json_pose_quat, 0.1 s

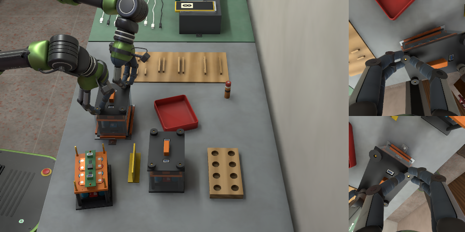R 579 -141 120, 0 0 -100, -64 -77 0, 9, tips 0 -13 144, 12 11 146, -12 16 146. L 626 -14 118, -1 0 -100, -26 -96 0, 9, tips 0 14 145, 12 -14 146, -12 -11 146. Base. Camera 983 -1060 1004, -14 71 -69, 98 19 0
{"right": {"position": [0.579, -0.141, 0.120], "rotation": [0.002, -0.940, 0.341, -0.001], "gripper": 0.009, "thumb": [0.000, -0.013, 0.144], "index": [0.012, 0.011, 0.146], "middle": [-0.012, 0.016, 0.146]}, "left": {"position": [0.626, -0.014, 0.118], "rotation": [0.002, 0.991, -0.133, -0.004], "gripper": 0.009, "thumb": [0.000, 0.014, 0.145], "index": [0.012, -0.014, 0.146], "middle": [-0.012, -0.011, 0.146]}, "base": [0.000, 0.000, 0.000]}

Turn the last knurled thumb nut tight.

{"right": {"position": [0.578, -0.141, 0.120], "rotation": [0.002, -0.939, 0.344, -0.001], "gripper": 0.000, "thumb": [0.000, -0.014, 0.144], "index": [0.012, 0.012, 0.146], "middle": [-0.012, 0.017, 0.146]}, "left": {"rotation": [0.002, 0.991, -0.136, -0.004], "gripper": 0.000, "thumb": [0.000, 0.015, 0.145], "index": [0.012, -0.016, 0.146], "middle": [-0.012, -0.012, 0.146]}}
